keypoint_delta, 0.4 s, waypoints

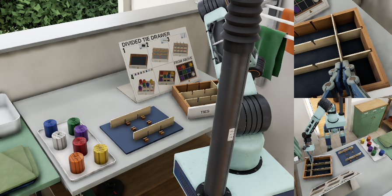R 383 751 1293, -16 80 58, 96 -1 28, 2. Base. Camera 816, 1 51 86, 100 -1 0

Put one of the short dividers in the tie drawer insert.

R500511500505500502496500499 B500500500
